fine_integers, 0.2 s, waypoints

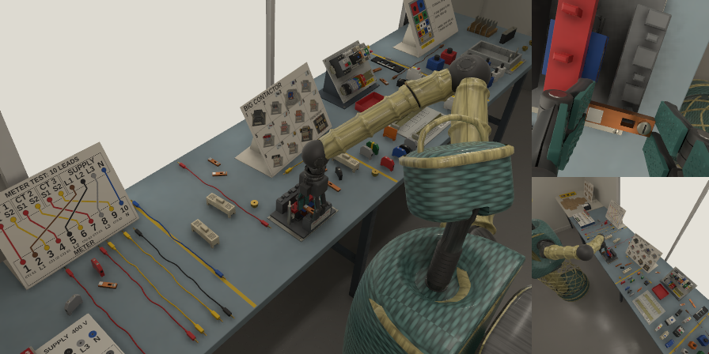R 585 -292 102, 0 0 -100, -100 1 0, 57. Base. Camera -120 662 1298, 51 -54 -67, -72 -69 0
58487,-29227,10202,-22110,22260,-3,5650,0,0,0

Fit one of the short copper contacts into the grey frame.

58455,-29266,8376,-22113,22265,1,5132,-8,0,-7
